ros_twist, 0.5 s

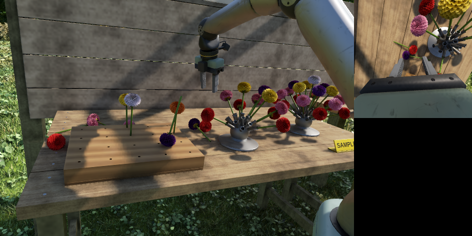R 580 -326 192, -1 -27 -96, -95 29 -7, 51. Base. Camera 205 537 349, 49 -82 -30, -84 -53 8

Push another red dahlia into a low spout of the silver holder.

twist: {linear: {x: 0.030, y: -0.053, z: -0.111}, angular: {x: 0.60, y: 0.14, z: -0.78}}
gripper: {position: 0.051}
cmd_vel: {linear: {x: 0.000, y: 0.000}, angular: {z: 0.000}}
